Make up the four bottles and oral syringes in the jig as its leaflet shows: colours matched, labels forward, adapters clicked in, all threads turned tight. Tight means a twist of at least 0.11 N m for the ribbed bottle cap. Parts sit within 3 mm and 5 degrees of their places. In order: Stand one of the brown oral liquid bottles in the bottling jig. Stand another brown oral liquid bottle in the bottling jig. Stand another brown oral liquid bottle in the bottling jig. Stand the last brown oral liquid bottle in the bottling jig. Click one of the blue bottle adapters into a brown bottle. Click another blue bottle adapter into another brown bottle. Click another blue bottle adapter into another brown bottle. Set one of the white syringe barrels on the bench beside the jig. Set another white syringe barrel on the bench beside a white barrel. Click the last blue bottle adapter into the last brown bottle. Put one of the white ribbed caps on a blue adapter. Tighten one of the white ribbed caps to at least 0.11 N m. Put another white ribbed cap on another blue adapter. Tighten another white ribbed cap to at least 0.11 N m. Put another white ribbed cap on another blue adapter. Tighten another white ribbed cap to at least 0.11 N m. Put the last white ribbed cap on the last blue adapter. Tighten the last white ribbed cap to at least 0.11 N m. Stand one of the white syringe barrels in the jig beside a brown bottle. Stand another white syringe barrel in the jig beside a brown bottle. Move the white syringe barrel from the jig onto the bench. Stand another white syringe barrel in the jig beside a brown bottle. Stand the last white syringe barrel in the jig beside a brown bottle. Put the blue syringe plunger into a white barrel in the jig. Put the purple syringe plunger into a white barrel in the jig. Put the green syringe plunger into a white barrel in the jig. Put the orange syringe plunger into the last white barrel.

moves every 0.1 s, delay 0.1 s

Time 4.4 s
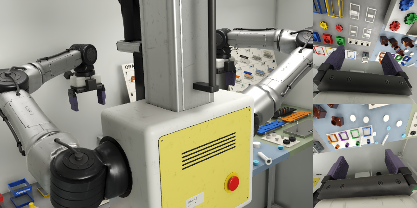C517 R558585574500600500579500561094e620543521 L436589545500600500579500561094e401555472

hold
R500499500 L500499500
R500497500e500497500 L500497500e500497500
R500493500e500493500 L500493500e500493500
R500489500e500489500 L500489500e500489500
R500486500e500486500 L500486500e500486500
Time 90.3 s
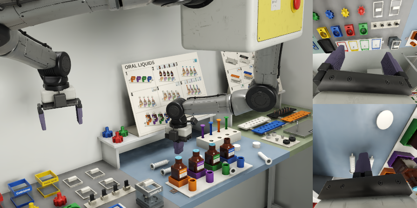C517 R521649577500600500588501452000e593581542 L425588496500600500593500537094e415506423

R549497536500479500500
R549498535500479499500
R549498535500479499500
R549497536500479500500
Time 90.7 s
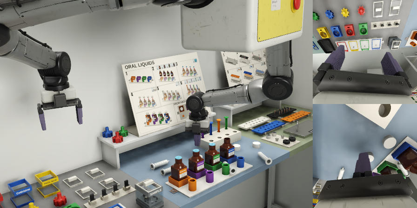C517 R541648593500600500598500483000e608573554 L425588496500600500593500537094e415506423

R550497536500478500500
R549497536500478500500
R549497536500479500500
R549497535500479500500
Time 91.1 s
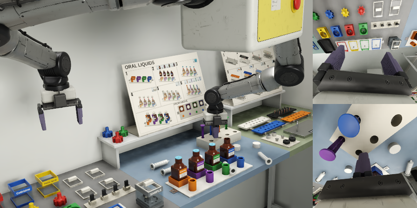C517 R562647609500600500599500515000e620563564 L425588496500600500593500537094e415506423

R549498535500479500500
R548498536500478500500
R548498536500478500500
R544499537501480500500
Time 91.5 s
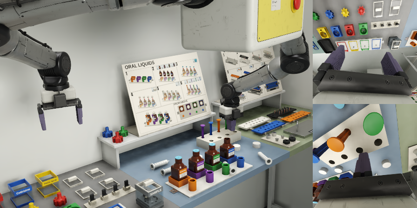C517 R583646625500600500589501545000e624555571 L425588496500600500593500537094e415506423

R526505535501485500500
R506510531500491499500
R495508518
hold
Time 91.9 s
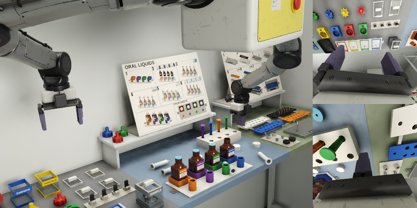C517 R592648638500600500580501560000e617555576 L425588496500600500593500537094e415506423

hold
hold
hold
hold
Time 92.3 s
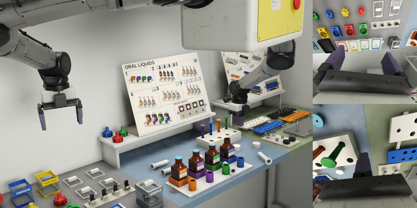C517 R591648640500600500579500561000e614555577 L425588496500600500593500537094e415506423

hold
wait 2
R498513499
R496524497
R491522493500499501500
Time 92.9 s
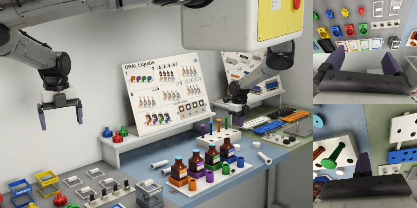C517 R591650640500600500579500561000e612556577 L426588496500600500593500537094e415506423

R488511491
R484504488
R477502483
R472502479
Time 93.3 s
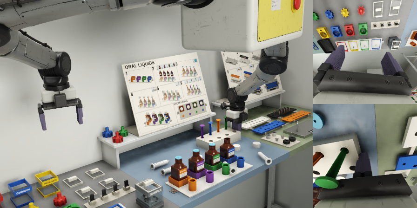C517 R587656636500600500579500561000e608559575 L426588496500600500593500537094e415506423

R472502479
R472502479
R471502479
R471502478
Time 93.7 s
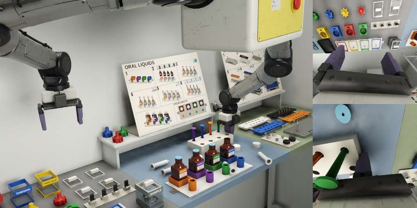C517 R575656627500600501579500561000e610562571 L426588496500600500593500537094e415506423

R472502479
R474501480
R476501481
R484501487
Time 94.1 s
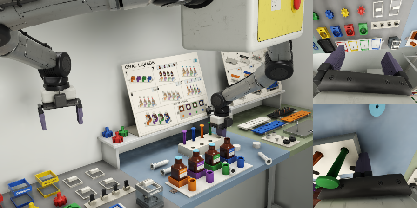C517 R565656620500600501579500561000e610564569 L426588496500600500593500537094e415506423

hold
hold
hold
hold
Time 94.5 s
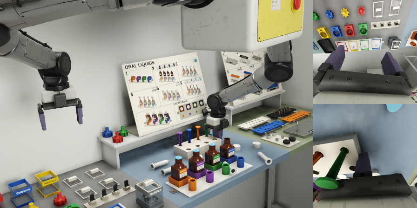C517 R562656617500600500579500561000e609565568 L425588496500600500593500537094e415506423

hold
hold
hold
hold
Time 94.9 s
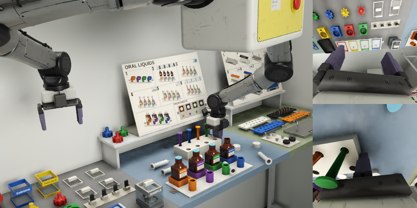C517 R562656617500600500579500561000e609565568 L425588496500600500593500537094e415506423

hold
hold
hold
R502487501e511492505
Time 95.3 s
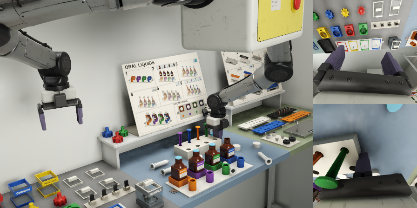C517 R562656617500600500579500561000e609565568 L425588496500600500593500537094e415506423

R505474507502500501539
R504473526511500508500
R500482541521500516500
R496491550528500520500
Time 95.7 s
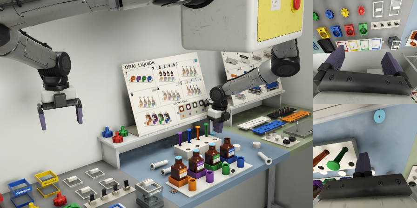C517 R562647627488598515579500561006e617560569 L425588496500600500593500537094e415506423

R494497553529500521500
R494505543524500518500
R496510529518500513500
R499508514510501507500
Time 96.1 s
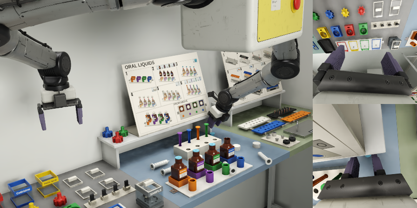C517 R559648644463581546579501562039e613563568 L425588496500600500593500537094e415506423

R500503504504501502500
hold
R500501500
hold
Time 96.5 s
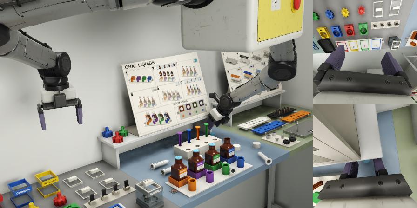C517 R559649645462579549579500561039e612563568 L425588496500600500593500537094e415506423

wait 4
R500499501
hold
hold
hold
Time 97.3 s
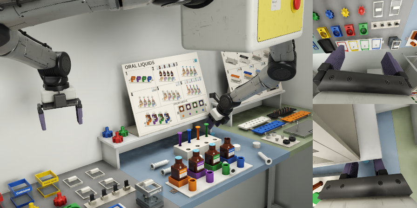C517 R559649646462579549579500561039e612563568 L425588496500600500593500537094e415506423

R500511498
R500521497
R499525497
R499521499
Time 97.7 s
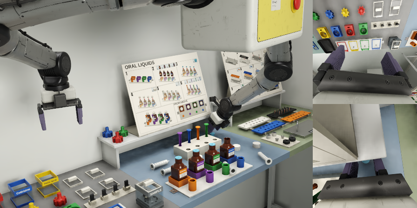C517 R559654645462579549579500561039e609564569 L425588496500600500593500537094e415506423

R501512501
hold
hold
R500500500500500500461
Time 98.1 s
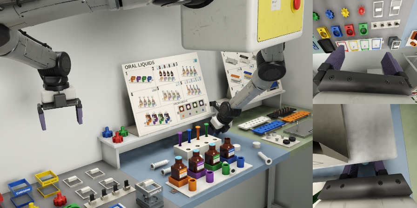C517 R560659645462579549579500561039e603564571 L425588496500600500593500537094e415506423

hold
hold
hold
hold
hold
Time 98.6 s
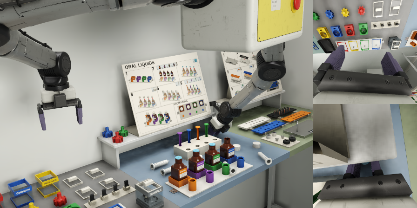C517 R560659645462579549579500561023e603564571 L425588496500600500593500537094e415506423

hold
hold
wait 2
R503495493
R507489487
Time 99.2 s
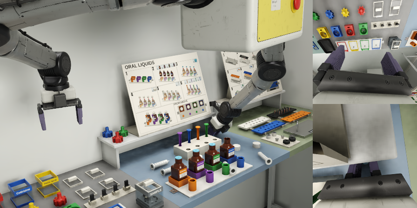C517 R559658644462579549579500561022e605564570 L425588496500600500593500537094e415506423

R514486482499500500500
R520483473
R526481463
R526482454
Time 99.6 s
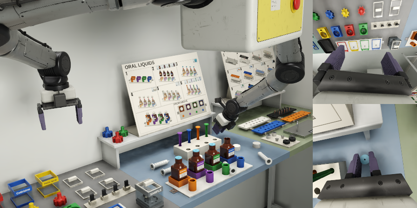C517 R566652635463579548579500561022e618565562 L425588496500600500593500537094e415506423

R519481452
R505480451
R495481449
R488482449
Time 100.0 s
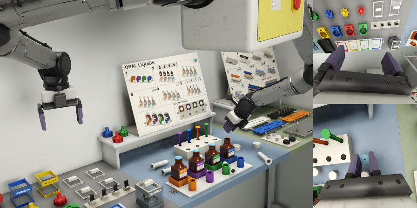C517 R573642612463579548579500561022e637565537 L425588496500600500593500537094e415506423

R486482449
R485482449
R484482448
R484482448
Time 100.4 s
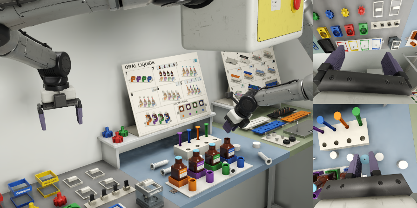C517 R568634591463579549579500561022e639566516 L425588496500600500593500537094e415506423

R485485451
R488494461
R491503474
R495504487
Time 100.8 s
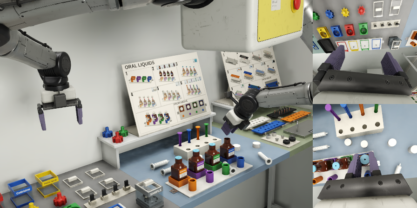C517 R564630575463579549579500561022e638566502 L425588496500600500593500537094e415506423

hold
hold
hold
R500504499
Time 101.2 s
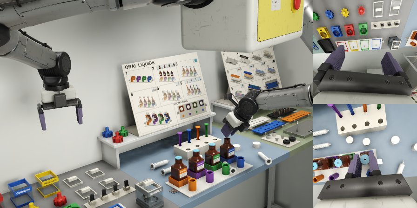C517 R563631573462579548579501561022e637566499 L425588496500600500593500537094e415506423

R501507498501500500500
R501508499
R500508499
hold
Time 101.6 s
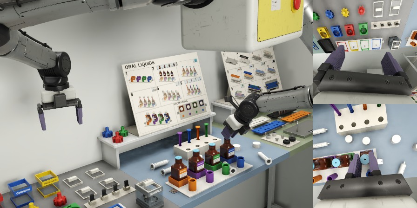C517 R563634573462578549579500561022e636566498 L425588496500600500593500537094e415506423

hold
hold
hold
R500501500500500500514
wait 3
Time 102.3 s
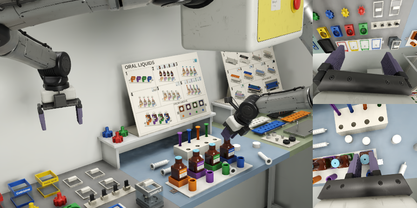C517 R563634572462578549579500561029e636567498 L425588496500600500593500537094e415506423

R500500500
hold
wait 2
R500491501493500495477
R499483501486500490500
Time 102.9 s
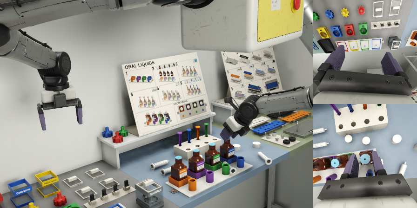C517 R563634572462578549579500561036e636567498 L425588496500600500593500537094e415506423

R498481502477499484500e512499558
R500486500470500479500e506500577
R502494501471500478500
R500504499476500482500
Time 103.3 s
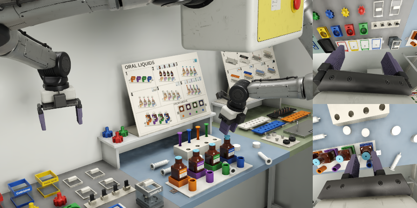C517 R563628573482596523579500561028e639566519 L425588496500600500593500537094e415506423

R499506498484499489500
hold
R501500500
hold
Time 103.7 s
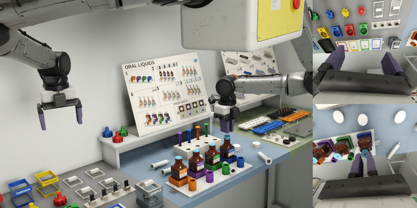C517 R563629573500600500579500561013e632569531 L425588496500600500593500537094e415506423

R500501500
R500507500
R500515500
R499517500500501500500
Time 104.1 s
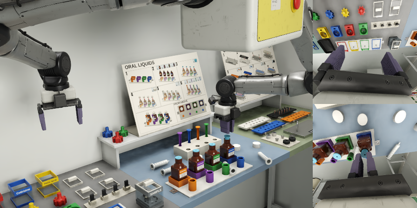C517 R564631572500600500579500561013e632570530 L425588496500600500593500537094e415506423

R500514500
R500509500
R500508499
hold
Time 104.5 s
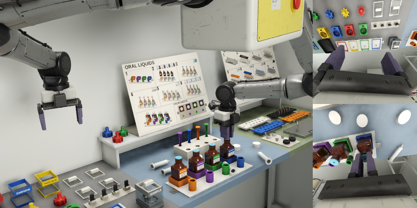C517 R563635573500600500579500561013e631570530 L425588496500600500593500537094e415506423

hold
hold
R495492501500500500487
R487484502
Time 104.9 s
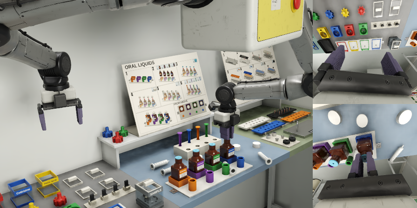C517 R563636572500600500579500561013e630571530 L425588496500600500593500537094e415506423

R472491507
R459505510
R452513511
R451515511
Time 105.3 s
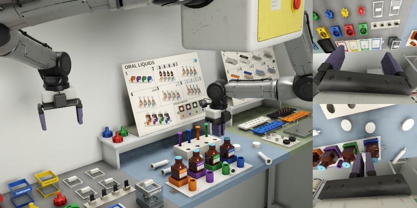C517 R550634575500600500579500561000e617576535 L425588496500600500593500537094e415506423

R452515511500501500500
R452514511
R452514511
R455515511
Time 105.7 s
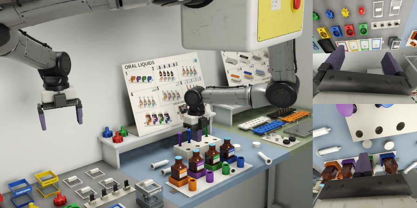C517 R529641579500600500580500560000e596581540 L425588496500600500593500537094e415506423

R465516508
R476517505
R490512502
R497504501
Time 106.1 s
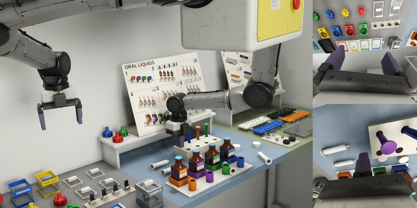C517 R515648582500600500580500560000e583581542 L425588496500600500593500537094e415506423

hold
hold
R503511501500501500500
R506520503
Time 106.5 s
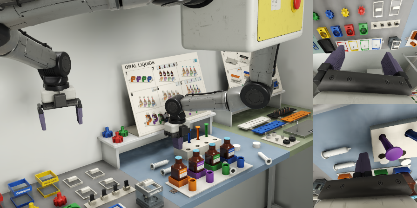C517 R515649582500600500580500560000e583581542 L425588496500600500593500537094e415506423

R509516506
R513506510
R519501514
R524500517
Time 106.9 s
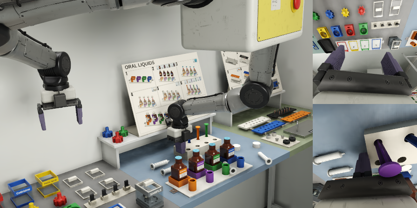C517 R519654585500600500580500559000e585580544 L425588496500600500593500537094e415506423

R528500519
R528500519
R527500518
R527500518
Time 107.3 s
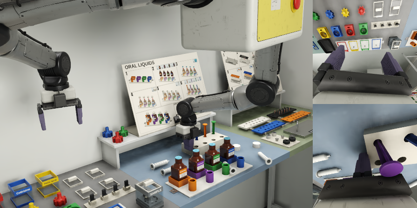C517 R529654593500600500580500559000e591579547 L425588496500600500593500537094e415506423

R527500518
R527500518
R526500518
R524500516
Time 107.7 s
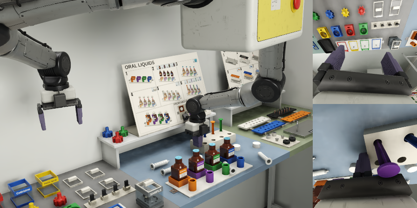C517 R539654600500600500580501560000e597577550 L425588496500600500593500537094e415506423

R516500511
R507500504
hold
hold
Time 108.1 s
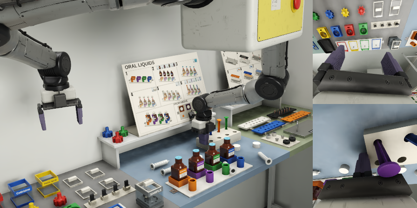C517 R544654604500600500580500560000e599576552 L425588496500600500593500537094e415506423

hold
hold
R498487497501498500540
R494475492501492500540
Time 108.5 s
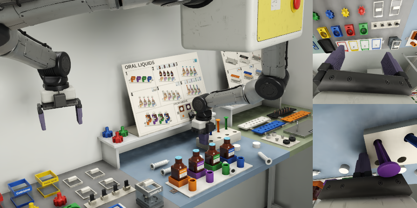C517 R544654604500600500580500560000e600576551 L425588496500600500593500537094e415506423

R490478483500476500540
R487489474500460500540
R488497469500453500540
R489501469500451500540
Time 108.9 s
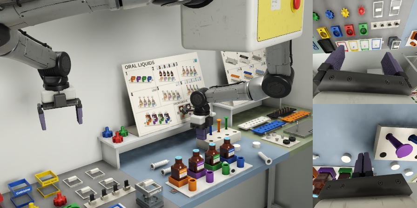C517 R541646597500600501556500583005e605574552 L425588496500600500593500537094e415506423

R489502470500451500533
R489503471500453499500
R492508477500461500500
R495512485499471500500
